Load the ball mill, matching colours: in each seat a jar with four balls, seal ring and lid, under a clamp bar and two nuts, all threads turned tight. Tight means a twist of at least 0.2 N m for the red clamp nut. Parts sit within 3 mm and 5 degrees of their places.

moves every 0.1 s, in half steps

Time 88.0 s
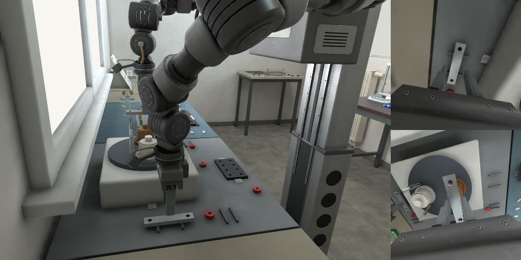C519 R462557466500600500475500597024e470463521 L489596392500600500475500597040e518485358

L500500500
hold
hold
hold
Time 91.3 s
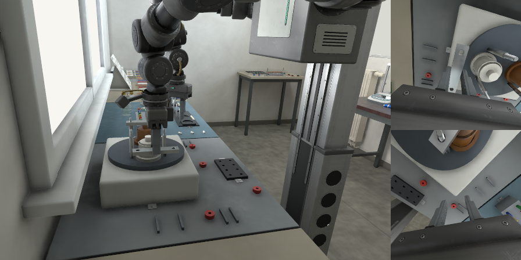C519 R486570497500600500405500530042e468467543 L477568420500600500475500597024e505469374

R550572563500440500500e505552534 L469440567
R549576560500442500500e508564537 L471448566
R545578559500446500500e519586551 L473458557
R540576550500452500500e522586554 L480470547
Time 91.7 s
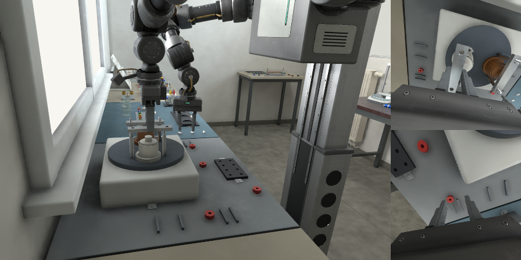C519 R495585508500600500400500493042e470481552 L472559432500600500475500597024e500463385

R533568542500462500500e526578548 L485480537
R525554530500470500500e525562542 L490490522
R518540522500478500500e520544529 L496496508
R513524513500486500500
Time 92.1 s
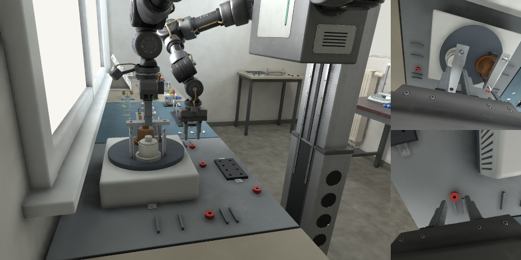C519 R501598515500600500405500469042e475494561 L469556438500600500475500597024e499462391

R506510506
hold
hold
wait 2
R501512497 L500514500
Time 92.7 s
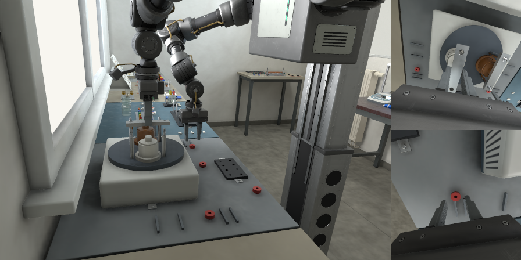C519 R502598516500600500405500468042e475495561 L469556438500600500475500597024e499462390

R501526497 L500528500500502500500
R500532500 L500536500
R500532500 L500532500
R500526500 L500526500
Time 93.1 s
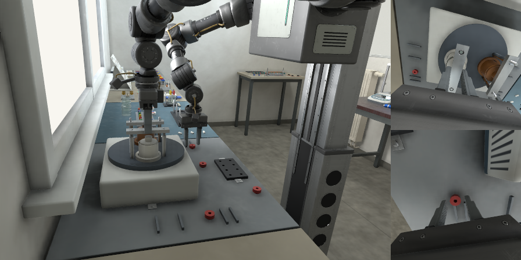C519 R502604516500600500405500468042e477499561 L469562437500600500476500597024e499466391

R502516499 L500516500
R500508500 L502508499
hold
hold
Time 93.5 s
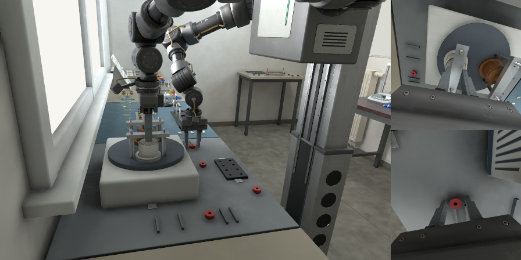C519 R502607516500600500405500468042e478501561 L469565437500600500476500597024e499468392

hold
R500498500500500500474 L500502500500500500512
hold
hold
hold
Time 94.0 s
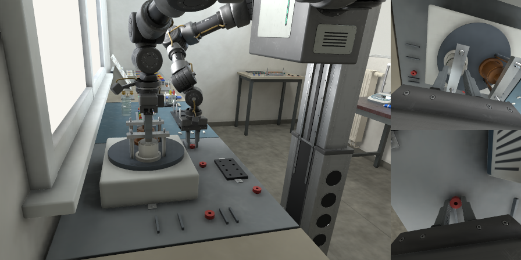C519 R502607516500600500405500468026e478501561 L469565437500600500476500597036e499468392

R500492500 L500492500
R502478499 L500478500
R496460495 L505468496500498500500
R487446487502502499500 L515466489
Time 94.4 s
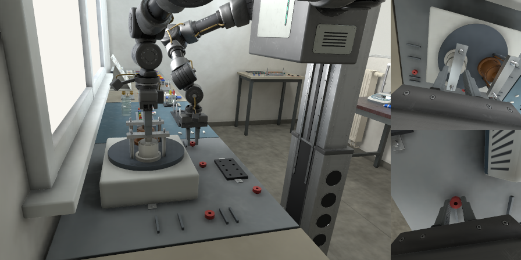C519 R501602515500600499405500468026e476498561 L469562437500600500476500597036e499466391

R479434475502506499500 L527472479500496500500
R469424464500506500500 L538480468500492500500
R457424453500508500500e487466485 L548498459500490500500e517492450
R445428442502512499500e476432453 L558520451499488498500
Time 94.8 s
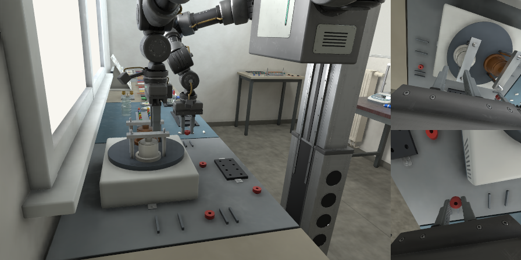C519 R495587508500600499404500472026e472488558 L477558431499600500471500596036e502463382

R439438436502514499500 L565542449499488498500
R433442430500512500500 L567554446500488500500
R432446428500512500500 L567560446500488500506
R430446428500514500500 L565562449500488500500
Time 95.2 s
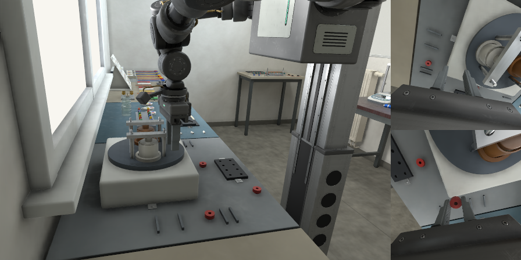C519 R481574494500600500402500481026e468475545 L490568420500600500462500593036e508470369

R430448428501514502500 L564564451500488500500
R430450428499514503500 L562566452500488500500
R431452426498514501500 L560568451500490500500
R429454425500514500500 L558572451500490500500
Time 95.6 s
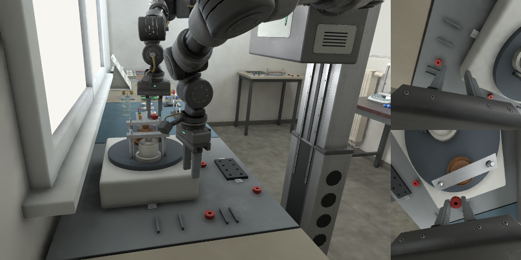C519 R467565481500600500400500491026e468467533 L502581411500600500455500589042e516481359

R435462431500512500500 L551566458500490500500
R442468439501510502500 L545558464500492500500e537538473
R453476454501510502500 L535548474500494500500e529528480
R466484467498508501500 L523534482500496500500e521520487
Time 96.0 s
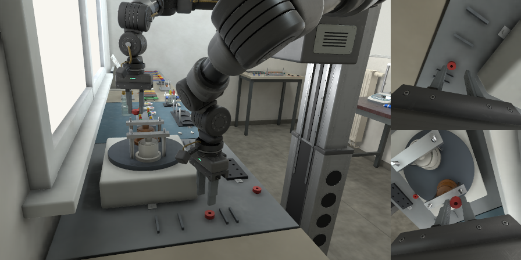C519 R453557466500600501400500500026e470464519 L513595401500600500449500586042e524490352

R479492480498504501500 L515520489
L505508496500498500500
R497498499
L501500502
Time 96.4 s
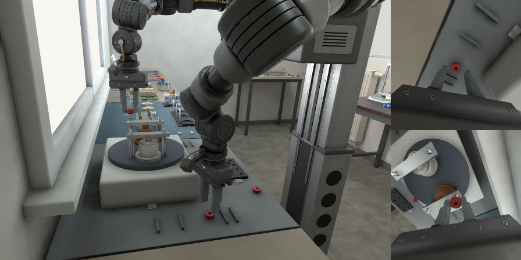C519 R450556463500600500400500502026e471463516 L515598399500600500448500585042e526491351

hold
hold
hold
R501510502
R501520504
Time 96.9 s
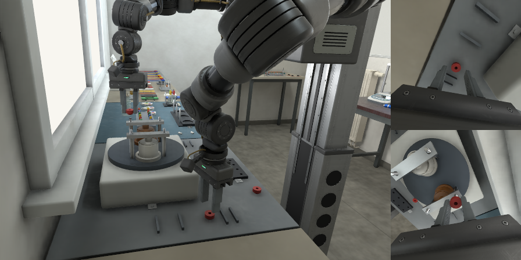C519 R450556463500600500400500502026e471464516 L515598400500600500448500585042e526492351

R501526502
R501524502
R501520502
R500512500500508500500
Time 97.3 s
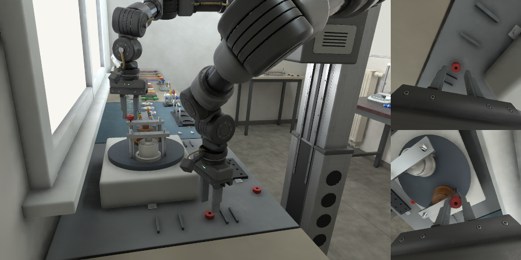C519 R450561463500600500400500503026e471467515 L515598400500600500448500585042e526492351

R500506500500544500500
R500504500500584500500e499512498
R501504502500606500500e497506499
R501504502500604500500e498502501
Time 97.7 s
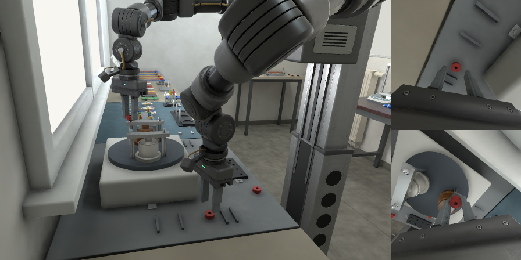C519 R450561463500600500419500558026e471469515 L515598400500600500448500585042e526492351

R501504502500566500500
R499504503500526500500
hold
hold
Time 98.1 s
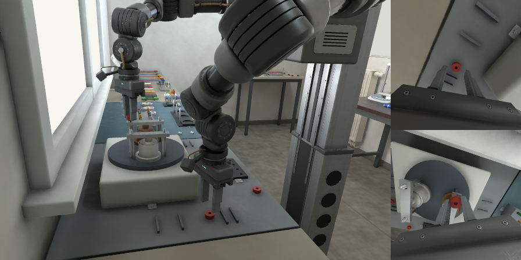C519 R450561463500600500432500573026e471469516 L515598400500600500448500585042e526492351

R500502500500500500510
R499502498
R504506494
R510506492
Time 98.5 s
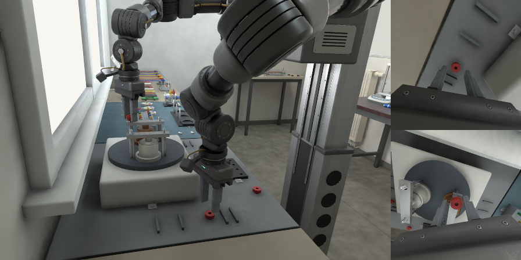C519 R451562463500600500432500573036e472469515 L515598400500600500448500585042e526492351

R522502501
R531500511
R540500501
R541500482
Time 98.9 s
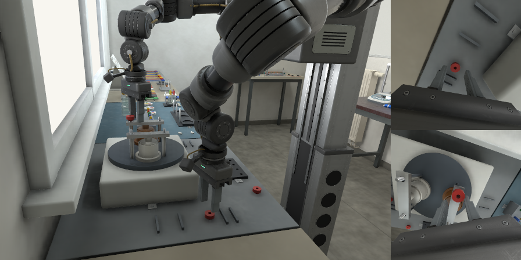C519 R456563464500600500432500573037e471470518 L515598400500600500448500585042e526491351

R528498463
R508498453
R484498453
R467498463
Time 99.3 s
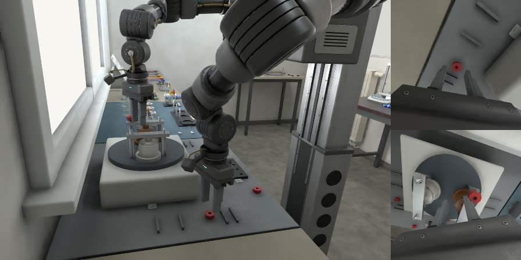C519 R457562456500600500432500573036e473471511 L515598399500600500448500585042e526492351

R460498482
R461500498
R465500520501500502500
R474500536
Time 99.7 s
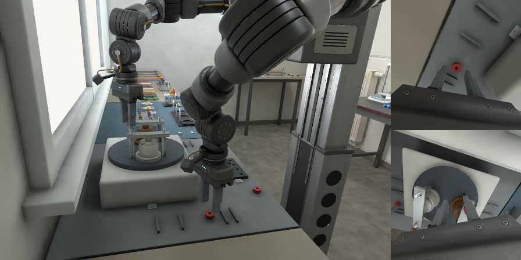C519 R451563455500600499431501573035e475470506 L515598399500600500448500585042e526492351

R494498544 L499498503
R516498547e481490544
R537498541e484494541
R544496525e490494533
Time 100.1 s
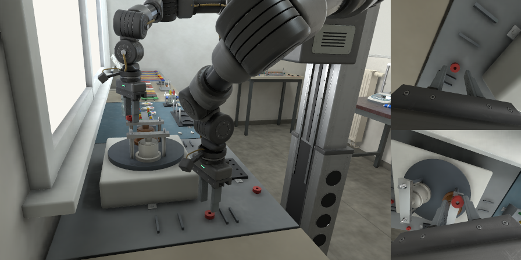C519 R453563464499600500432500573036e472469515 L515598400500600500448500585042e526491351

R541498503e496500514 L504500499
R535500480
R523500461 L501502496
R506500454
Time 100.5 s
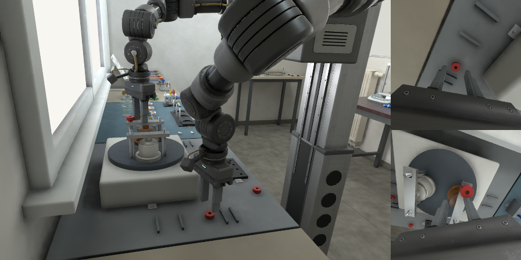C519 R459562462500600501432499573036e472469515 L515598400500600500448500585042e526491351

R485500454
R465500463
R458500480 L496502499
R461500498
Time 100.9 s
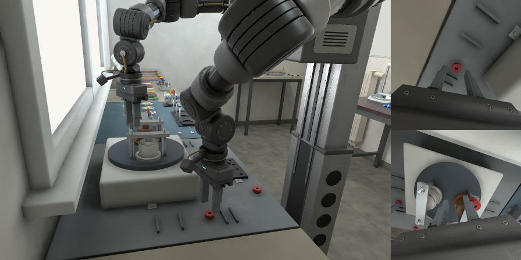C519 R453563454501600500432500573035e475470506 L515598399500600500448500585042e526491351

R465498520
R474498536 L501498504
R493498542
R517498545
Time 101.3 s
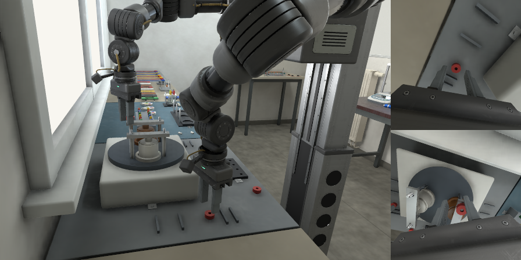C519 R449563460500600500432500573036e473469510 L515598399500600500448500585042e526491351

R538498538
R544498525
R541498503
R535500480
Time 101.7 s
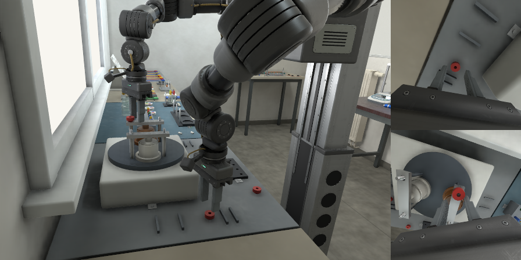C519 R457563464500600500432499573037e471469518 L515598400500600500448500585042e526491351

R525500460
R508500453
R485498454
R467498463
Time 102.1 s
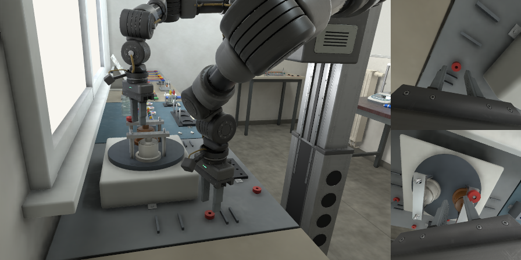C519 R457562456500600500432500573036e473470510 L515598399500600500448500585042e526491351

R458500480
R458500495
R459500518
R467500534498498501500
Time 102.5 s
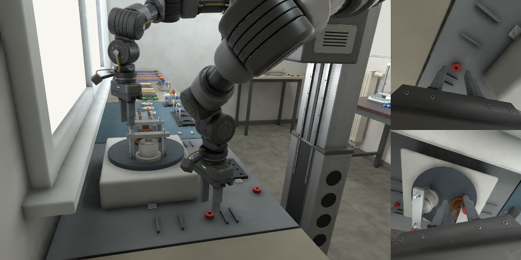C519 R449562456500600500432500573035e475470505 L515598399500600500448500585042e526491351

R489500544500484500500
R513500544500464500500
R518500528501432502500
R509498510500406500500
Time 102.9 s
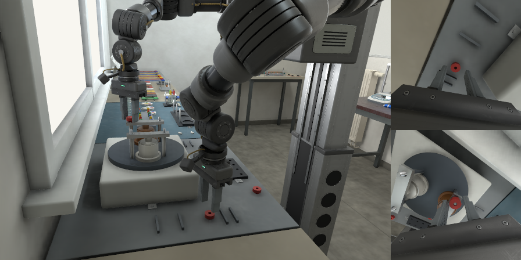C519 R450563464500600500410500544036e472467514 L515598400500600500448500585042e526491351

R502498499500394500500
R499500498500398500500
R500500500500436500500
R500500500500476500500
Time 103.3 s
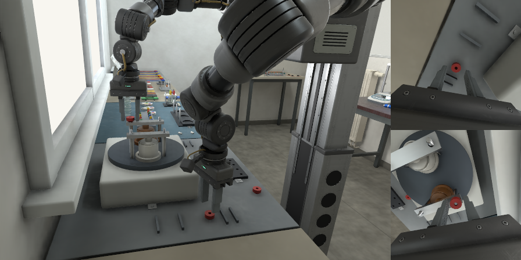C519 R450562463500600500401500487036e472463513 L515598399500600500448500585042e526491351

hold
hold
R500500500500500500480
R500500500500508500500 L500502500
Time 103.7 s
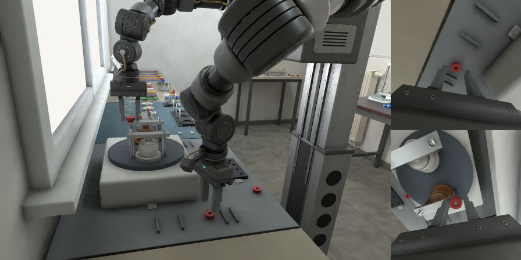C519 R450563463500600500401500487033e472463512 L515598400500600500448500585042e526491351

R500502500500546500500 L501514502
R500500500500586500500 L501526504
R500500500500606500500 L501532504
R500500500500612500500 L500530500
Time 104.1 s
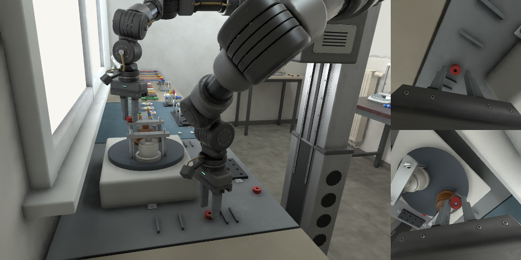C519 R450563463500600500411500546026e472467514 L515604400500600500448500585042e527495353

R500500500500610500500 L502524499
R500500500500612500500e501510504 L502516499
R500500500500612500500e501502502 L502508499
R500500500500610500500e501500502 L500502500
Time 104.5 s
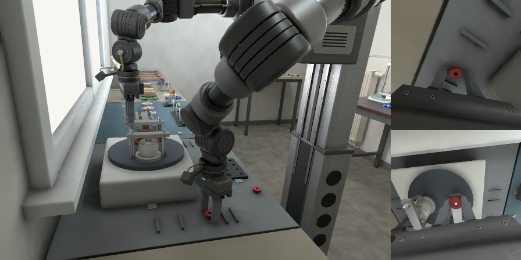C519 R450563463500600500473500596026e472470514 L515607400500600500448500585042e527498353

R500500500500612500500e501500502
R500500500500612500500e501504502
R502500499500612500500e500500500
R502500499501612502500e499498498
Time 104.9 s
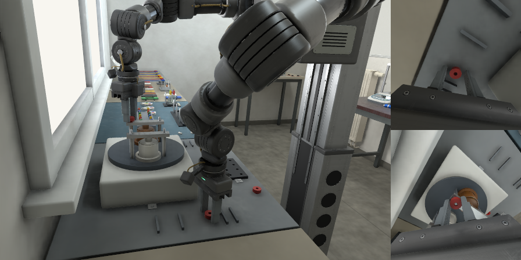C519 R450563463500600500551500586025e472470515 L515607400500600500448500585042e527497353

R502500499501612502500e500500500
R500500500500612500500e500500500
R498500501500612500500e502496499
R500500500500606500500e502498499
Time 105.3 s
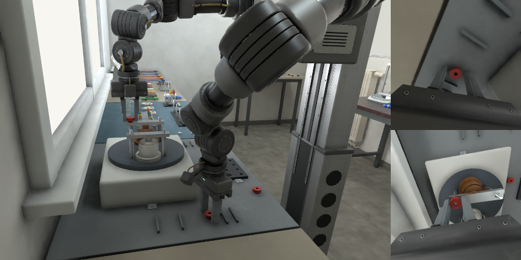C519 R450563463500600500597500523026e472470515 L515607400500600500448500585042e527497353

R500500500500568500500
hold
hold
L500500500
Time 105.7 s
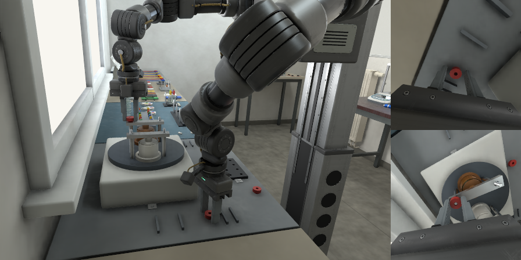C519 R450563463500600500600500503025e472470515 L515607400500600500448500585042e527497353

R500500500500510500500
R500500500500546500500e501500502
R500500500500580500500
R500500500500562500500
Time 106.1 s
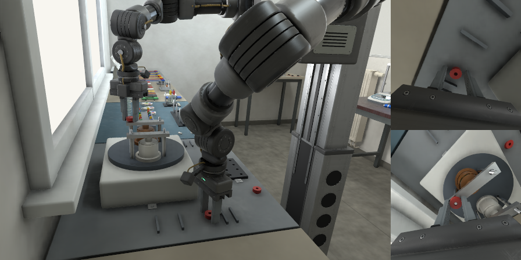C519 R450563463500600500595500468027e472471515 L515607400500600500448500585042e527498353

R500500500500528500500
hold
hold
R501500502500500500511 L500500500500500500474
hold
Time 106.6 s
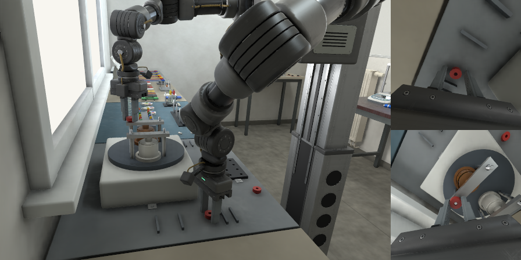C519 R450563463500600500593500463026e472471515 L515607400500600500448500585042e527497353

hold
hold
hold
hold
R500498500e499492496 L500498500
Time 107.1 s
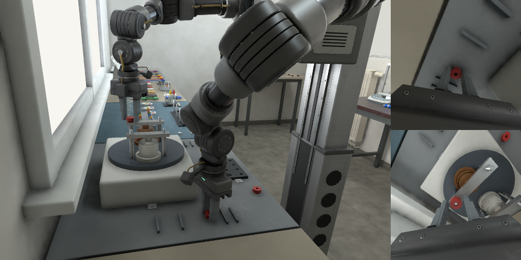C519 R450563463500600500593500463037e472471515 L515607400500600500448500585025e527498353

R500484500e497476497 L495488504500498500500
R502470499e498462501 L490474508500494500500
R509464501500492500500e497462505 L479458513500490500500
R518464504500482500500 L468446519500486500500
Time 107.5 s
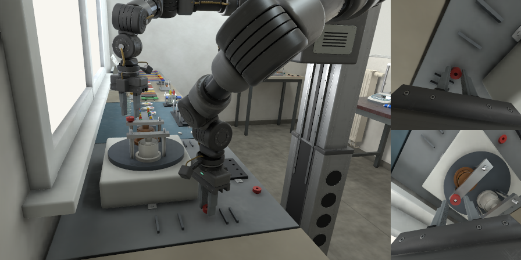C519 R451558463500600500594500465037e471465515 L513601401500600500444500583025e525494354

R532466506500470500500 L458436526500480500500
R541470510500460500500 L447426532500474500500
R556484511500446500500 L438424535499470498500e454448532
R565500512499436498505 L435432538499466498500
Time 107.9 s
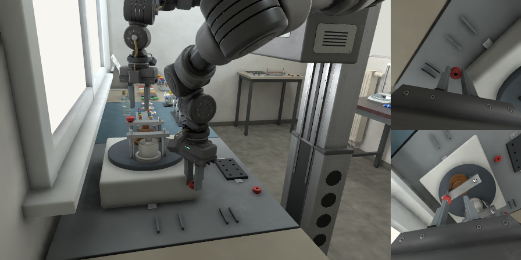C519 R460552465499600500600501494037e470459520 L502587408500600500430500572025e518485358

R570508513499432498500 L430436542500464500500
R571512512500430500500e499488504 L428438543498466501500
R574518513500430500500 L427442541498464501500
R574526513500430500500 L426444543500462500500
